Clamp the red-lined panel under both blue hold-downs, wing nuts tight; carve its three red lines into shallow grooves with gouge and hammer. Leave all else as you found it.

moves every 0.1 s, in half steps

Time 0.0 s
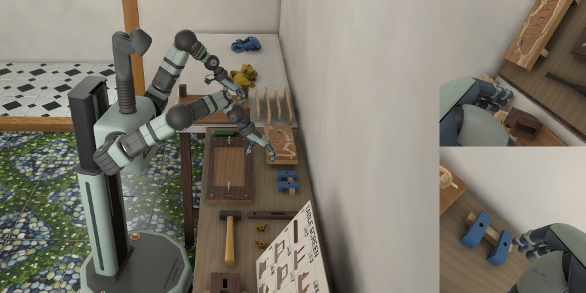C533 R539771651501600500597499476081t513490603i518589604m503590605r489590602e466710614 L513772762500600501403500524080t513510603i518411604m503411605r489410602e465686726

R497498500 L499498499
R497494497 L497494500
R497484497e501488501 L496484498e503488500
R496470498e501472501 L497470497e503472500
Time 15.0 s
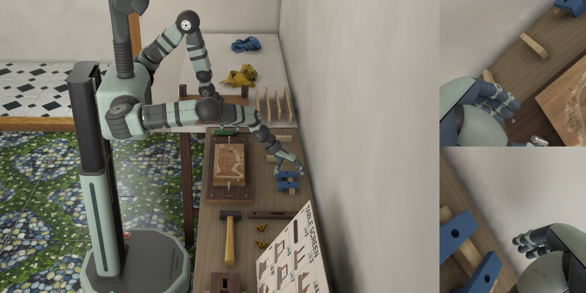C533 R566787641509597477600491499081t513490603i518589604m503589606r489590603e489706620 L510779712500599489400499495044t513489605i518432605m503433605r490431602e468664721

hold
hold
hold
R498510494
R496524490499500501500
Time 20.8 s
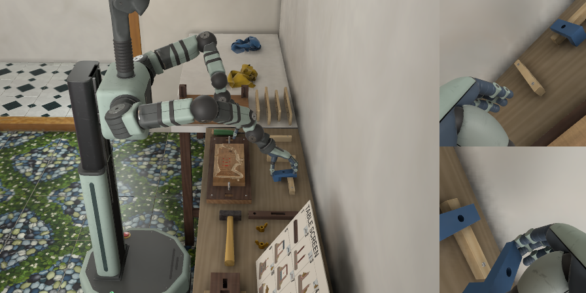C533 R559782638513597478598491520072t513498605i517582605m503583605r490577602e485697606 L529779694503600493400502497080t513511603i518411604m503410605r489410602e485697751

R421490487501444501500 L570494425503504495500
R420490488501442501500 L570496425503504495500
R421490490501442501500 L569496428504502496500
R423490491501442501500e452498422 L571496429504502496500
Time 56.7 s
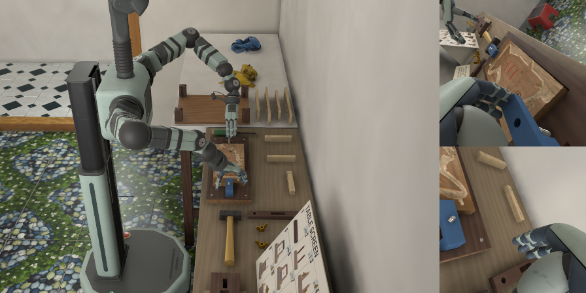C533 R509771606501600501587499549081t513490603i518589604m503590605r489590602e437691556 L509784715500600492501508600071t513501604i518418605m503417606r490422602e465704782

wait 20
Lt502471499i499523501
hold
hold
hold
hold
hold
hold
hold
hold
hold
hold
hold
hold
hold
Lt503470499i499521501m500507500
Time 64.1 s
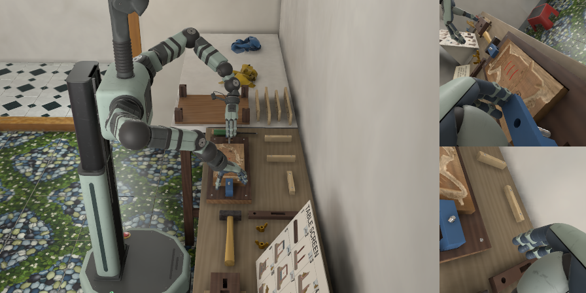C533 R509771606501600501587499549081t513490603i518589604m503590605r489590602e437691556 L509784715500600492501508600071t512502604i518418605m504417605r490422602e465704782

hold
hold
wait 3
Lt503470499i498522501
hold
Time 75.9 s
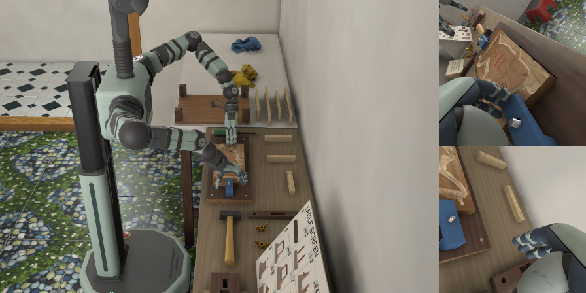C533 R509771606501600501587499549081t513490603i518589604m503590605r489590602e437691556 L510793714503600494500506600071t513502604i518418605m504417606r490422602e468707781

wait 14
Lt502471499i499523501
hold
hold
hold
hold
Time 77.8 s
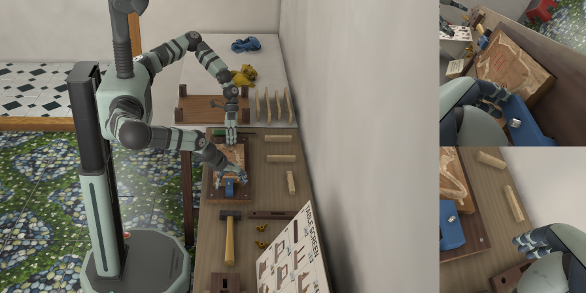C533 R509771606501600501587499549081t513490603i518589604m503590605r489590602e437691556 L510793714503600494500506600071t512502604i518419606m504418606r490422602e468707781

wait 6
Lt503470499i499522501
hold
hold
hold
hold
hold
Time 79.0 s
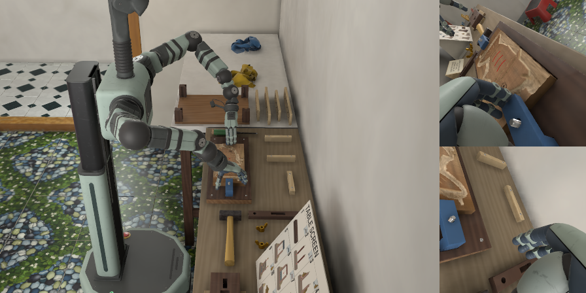C533 R509771606501600501587499549081t513490603i518589604m503590605r489590602e437691556 L510793714503600494500506600071t514502604i518418606m504418606r490422602e468707781

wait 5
Lt501472499i499521501m500507500
L499500501t501486501i499510501m500503500
Lt500501500i501500500m501500500
Li500499500m500499500r500499500
Lm500499500
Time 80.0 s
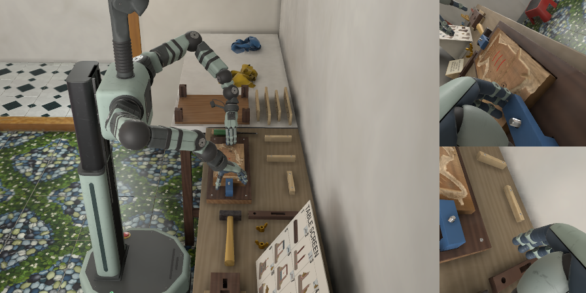C533 R509771606501600501587499549081t513490603i518589604m503590605r489590602e437691556 L510793714503600494500506600076t513505604i518416605m504416606r490421603e468707781

Lt500499500i500499500m500499500r500498500
Lt500501500i500499500m500498500r500497500
Lt500504500i500496499m500495500r500494500
Lt500507499i500496499r500493500
Lt500504499r500493500
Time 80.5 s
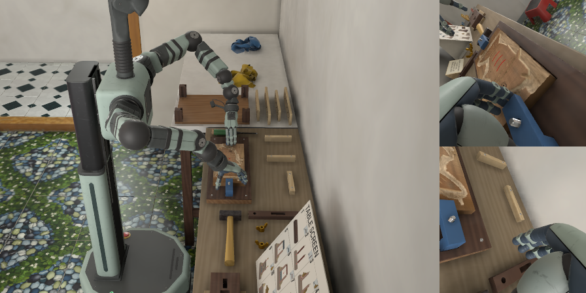C533 R509771606501600501587499549081t513490603i518589604m503590605r489590602e437691556 L510793714503600494500506600080t513510603i518412604m504412606r489414603e468707781

Lm500498500r500495500
Li500499500
Lt499500500
hold
hold
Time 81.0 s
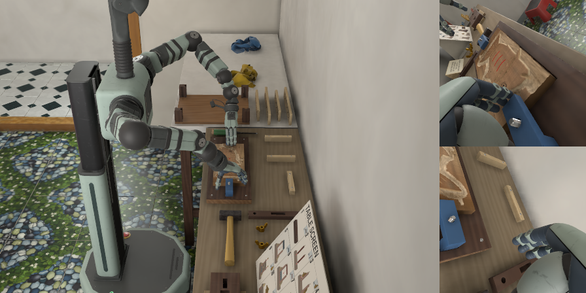C533 R509771606501600501587499549081t513490603i518589604m503590605r489590602e437691556 L510793714503600494500506600080t513511603i518411604m504410606r489410603e468707781

hold
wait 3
R499498499500496500500 L497488500
R500498500500490500500 L497470500
R499498501500480500500 L498450504
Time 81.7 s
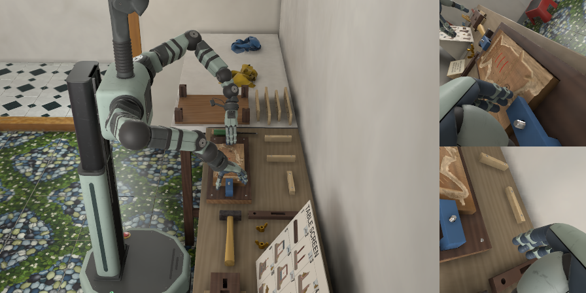C533 R509771606501600501586499552081t513490603i518589604m503590605r489590602e437691556 L510790714503600494500506600080t512510603i518411604m504410606r489410603e467706781

R497498500500472500500 L498436510500496500500e478478514
R497498500500462500500 L498438528501484501500e463484528
R499498501500454500500 L501454555503470503500
R500498503500450500500 L504466577503460503500
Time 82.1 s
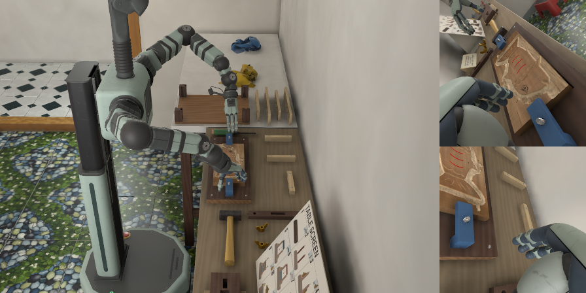C533 R509771605500600501568499573081t513490603i518589604m503590605r490590602e439690556 L510778720503600496488505599080t512510603i518411604m504410606r489410603e459702787

R499498501500448500500 L502472584503456503500
R499498501500454500500 L503476578504460504500
R499498501500462500500 L502478562505468503500
R499498499500472500500 L502484544504476502500
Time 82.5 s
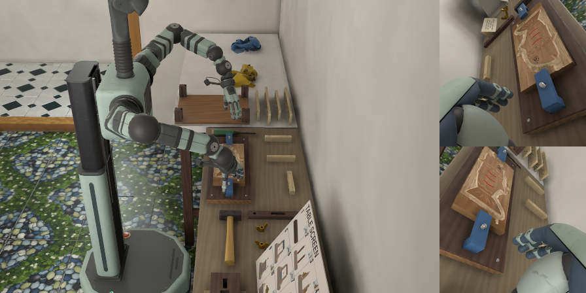C533 R509771606500600500540500592081t513490603i518589604m503590605r490590602e445688560 L511773736501600499460502592080t512510603i518411604m504410606r489410603e446703794

R499498499500482500500e515500508 L501488531501482501500
R497498500500490500500 L500492518501490501500
L498496507
hold
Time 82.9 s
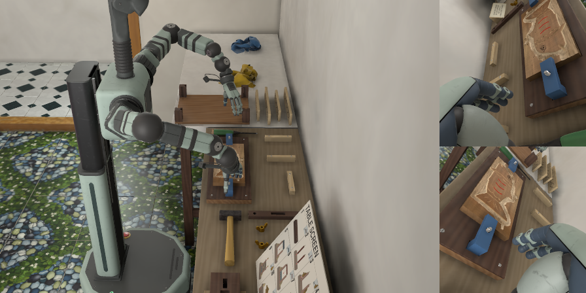C533 R509771606500600500531500595081t513490603i518589604m503590605r490590602e446688561 L511771741500600500452500588080t512510603i518411604m504410606r489410603e443704796

R499500499
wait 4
B500499500
B500493500
B500481500
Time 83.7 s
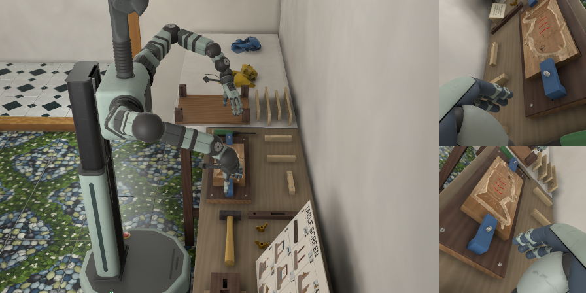C533 R509771605500600500531500595081t513490603i518589604m503590605r490590602e447688560 L511771740500600500452500588080t512510603i518411604m504410606r489410603e443704795

B500468499
B500457499
B500449499
B500443499
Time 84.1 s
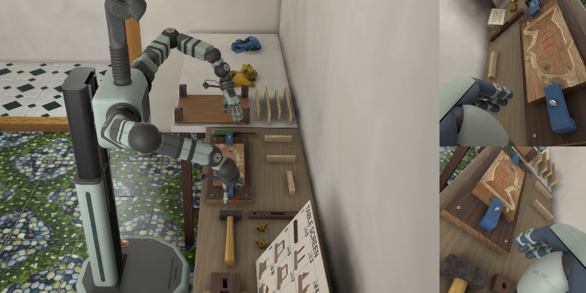C533 R509771587500600500531500595081t513490603i518589604m503590605r490590602e446688543 L511771722500600500453500588080t512510603i518411604m504410606r489410603e444704777

B500439499
B501438499
B501442499
B500447499
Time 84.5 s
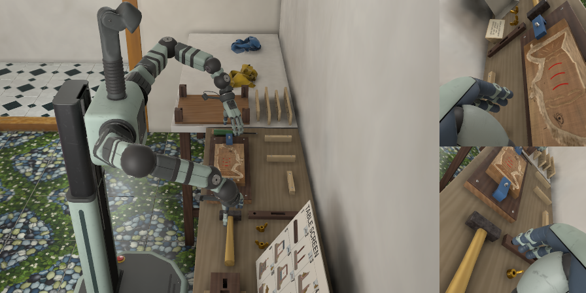C533 R509771560500600500532500595081t513490603i518589604m503590605r490590602e446688516 L511771695500600500453500588080t512510603i518411604m504410606r489410603e444704751

B500454499
B500463499
B500475499
B500487500
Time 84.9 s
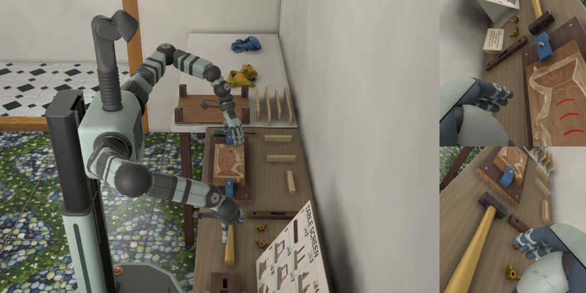C533 R508771543500600501532499595081t513490603i518589604m503590605r490590602e445688499 L511771678500600501453500588080t512510603i518411604m504410606r489410603e443704734

hold
hold
hold
hold
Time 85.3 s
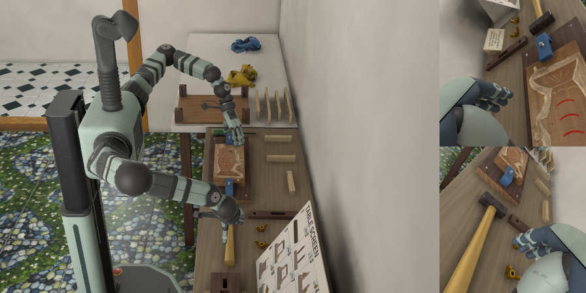C533 R508771544500600500532500595081t513490603i518589604m503590605r490590602e445688499 L511771679500600500453500588080t512510603i518411604m504410606r489410603e443704733

R498500494500500500500
hold
hold
hold
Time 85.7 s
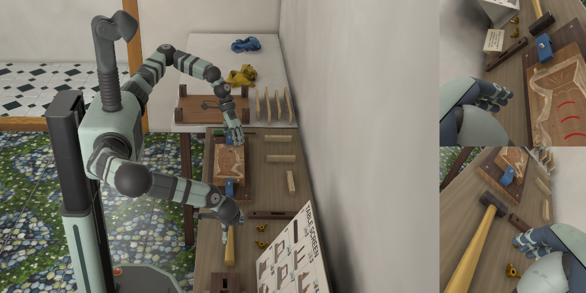C533 R508771543500600500532500595081t513490603i518589604m503590605r490590602e445688499 L511771678500600500453500588080t512510603i518411604m504410606r489410603e444704733

hold
hold
hold
hold
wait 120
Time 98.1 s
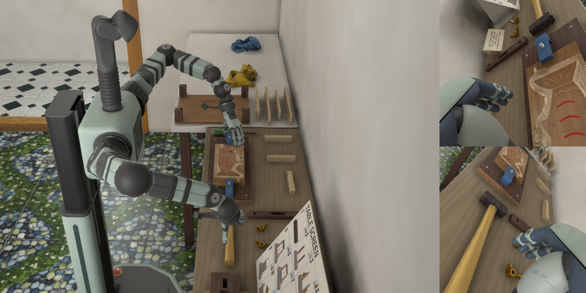C533 R508771543500600500532500595081t513490603i518589604m503590605r490590602e445688499 L511771678500600500453500588080t512510603i518411604m504410606r489410603e444704733

R514504509t500507501i500495501m500498500r500499500
R534510520t500511501i500491501m500495500r500495500
R558516534t500513501i500489501m500492500r500492500
R575520545t500512501i500490500m500490500r500490500
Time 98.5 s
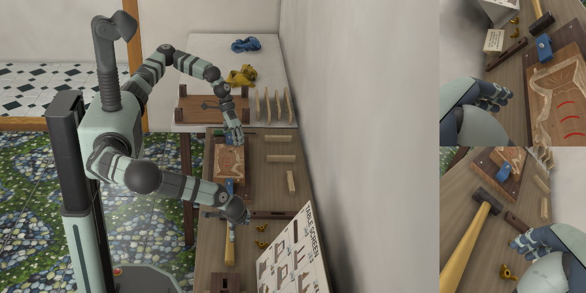C533 R515773547499600500532500595070t513500604i518580605m503585605r490585602e453688503 L511771678500600500453500588080t512510603i518411604m504410606r489410603e444704733

R583528552t500511500i500490500m500489500r500490500
R581536551500498497500t500511500i500490500m500489500r500490500
R560550540t500504500i500490500m500489500r500489500
R540562526t500504500i500495500m500489500r500489500
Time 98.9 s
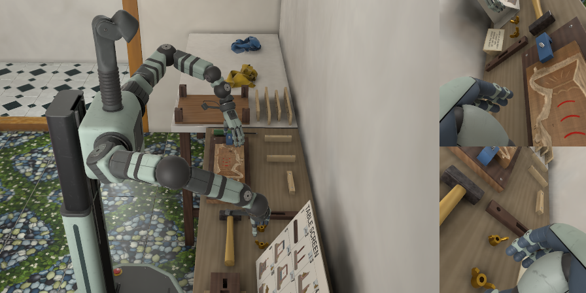C533 R532781558500600500531500595045t513512604i518567605m504571605r490571602e469695515 L511771678500600500453500588080t512510603i518411604m504410606r489410603e443704733

R522558513t500503500i500496500m500495500r500496500
R511542506t499500500i500499500m500500499r500496500
R504520502t500504500i500496500m500499500
R500506500t499500500i500499500
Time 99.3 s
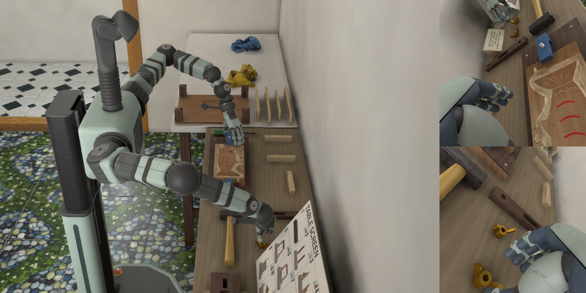C533 R536791560500600500531500595039t513514605i518564605m504566605r490565603e474702519 L511771678500600500453500588080t512510603i518411604m504410606r489410603e443704733

Rt500502500i500499500m500499500
Ri500501500m500499500
Rm500499500
hold
R497498497
hold
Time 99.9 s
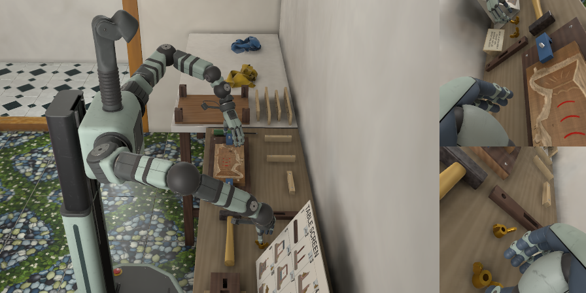C533 R536791560500600500531500595036t513515605i518563605m504564605r490564603e474703519 L511771678500600500453500588080t512510603i518411604m504410606r489410603e443704733

R497498497
hold
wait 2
R497506500
R496516498500498500500
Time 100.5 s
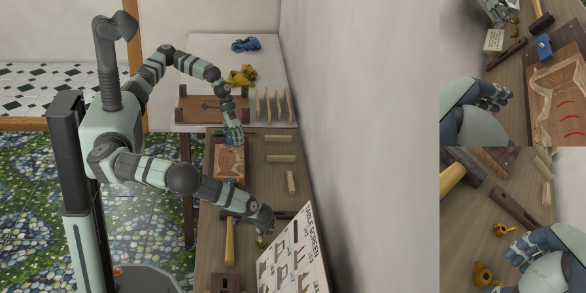C533 R536791560500600500531500595036t513515605i518563605m504564605r490564603e475703519 L511771678500600500453500588080t512510603i518411604m504410606r489410603e443704733

R496524498
R497528500
R497526500
R497520500
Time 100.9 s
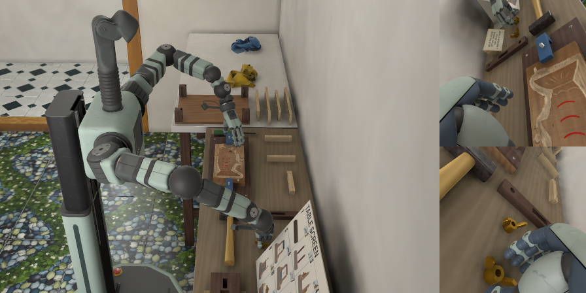C533 R536797560500600500530500595036t513515605i518563605m504564605r490564603e476707519 L511771678500600500453500588080t512510603i518411604m504410606r489410603e443704733

R497514500
R497508500
hold
hold
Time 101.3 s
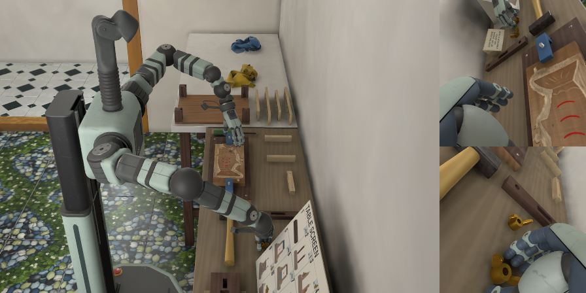C533 R536800560500600500530500595036t513515605i518563605m504564605r490564603e476708520 L511771678500600500453500588080t512510603i518411604m504410606r489410603e443704733

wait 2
R499500499
hold
R497502500
R497502500
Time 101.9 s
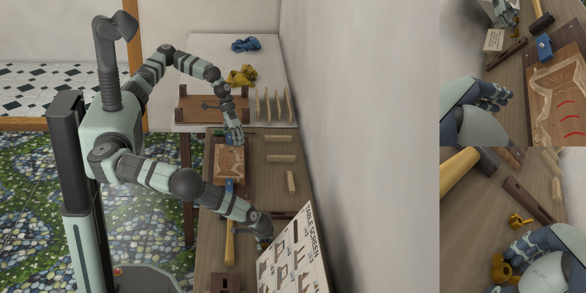C533 R536800560500600500530500595036t513515605i518563605m504564605r490564603e476708520 L511771678500600500453500588080t512510603i518411604m504410606r489410603e443704733

R497502500
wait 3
R499500499
hold
R497502500
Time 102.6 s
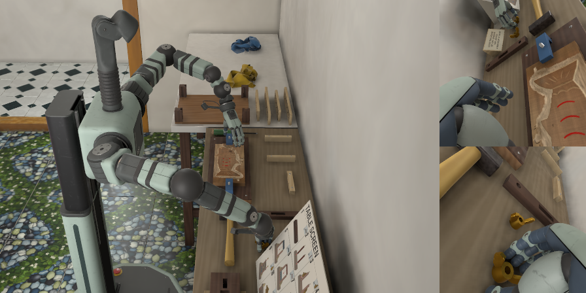C533 R536801560500600500530500595035t513515605i518563605m504564605r490564603e477709520 L511771678500600500453500588080t512510603i518411604m504410606r489410603e443704733

R497502500
hold
R497502500
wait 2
Rt500503500i500497500m500497500r500496500
Rt500505500i500495500m500495500r500494500
Rr500494500
R497502497t500505500i500495500m500495500r500494500
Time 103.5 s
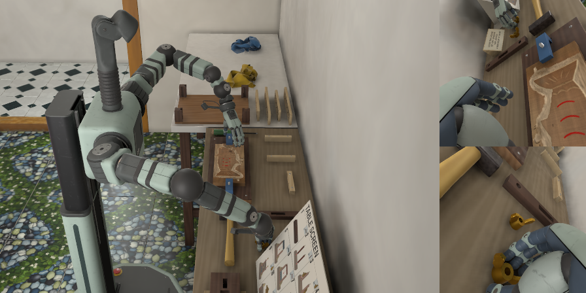C533 R536801560500600500530500595029t513518605i518560605m504559605r490559603e477709520 L511771678500600500453500588080t512510603i518411604m504410606r489410603e443704733

Rt500505500i500495500m500495500r500494500
Rt500505500i500495500m500495500r500494500
Rt500505500i500494500m500495500r500494500
Rt500506500i500494500m500495500r500494499
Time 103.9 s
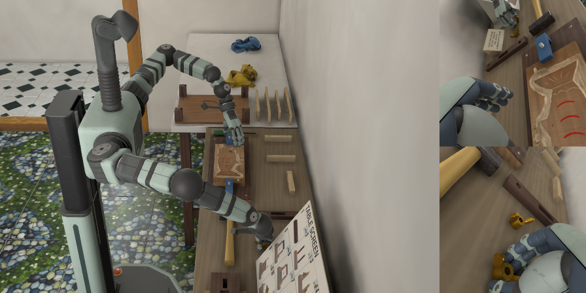C533 R536801560500600500530500595021t513522605i518556606m504554605r490552603e477709520 L511771678500600500453500588080t512510603i518411604m504410606r489410603e443704733

Rt500506500i500494500m500495500
Rt500501500i500498500m500495500
Rt500507498i500496498m500499499r500498500
Rt501513496i500493497m500499498
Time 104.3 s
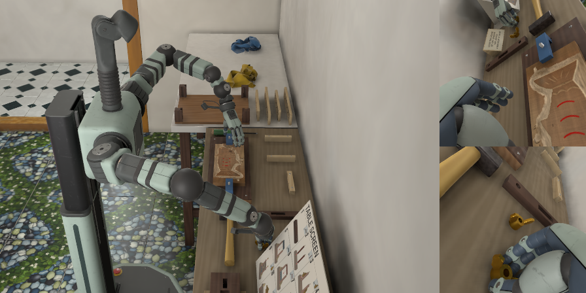C533 R536801560500600500530500595015t513523605i518552606m504550606r490547602e477709520 L511771678500600500453500588080t512510603i518411604m504410606r489410603e443704733

Rt501518494i499491497m500498498
Rt501516495
R497492500m500496498 L501500489
R497474500 L506500471
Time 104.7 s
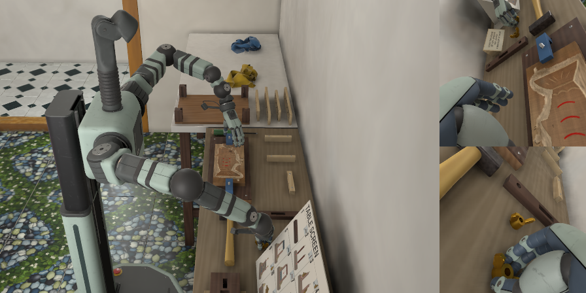C533 R536800560500600500530500595013t513526604i517552606m503551605r490546602e477709520 L511771677500600500453500588080t512510603i518411604m504410606r489410603e444704733

R500448500 L512502447
R499426499 L516504424
R492414491 L521504406
R483410481 L524504398
